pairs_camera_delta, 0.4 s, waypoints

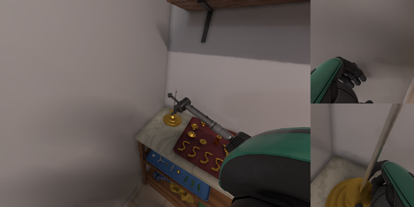R 144 68 821, -36 64 68, 54 -46 71, 32, tips 15 18 108, 14 86 116, 7 45 63, -10 43 56, -22 42 51. L -330 489 373, -3 85 52, 42 48 -77, 39, tips 15 -20 124, 21 -74 125, 4 -74 126, -12 -75 122, -28 -76 109. Base. Head -28 33. Camera 604, 1 -83 -56

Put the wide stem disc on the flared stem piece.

R: position x=+0 y=+8 z=+6 rotation rx=+0.2 ry=+0.3 rz=-0.2 grip=-14 thumb thumb_x=+1 thumb_y=+12 thumb_z=-5 index index_x=+3 index_y=-21 index_z=-4 middle middle_x=+0 middle_y=-1 middle_z=+1 ring ring_x=+0 ring_y=+0 ring_z=+0 little little_x=+1 little_y=-1 little_z=+1 | L: position x=-1 y=+0 z=+0 thumb thumb_x=+0 thumb_y=+0 thumb_z=+0 index index_x=+0 index_y=+0 index_z=+0 middle middle_x=+0 middle_y=-1 middle_z=-1 ring ring_x=+0 ring_y=+0 ring_z=+0 little little_x=+0 little_y=+0 little_z=+0 | base forward=+0 left=+0 turn_left=+0.0 | head pan=+0.0 tilt=-0.1
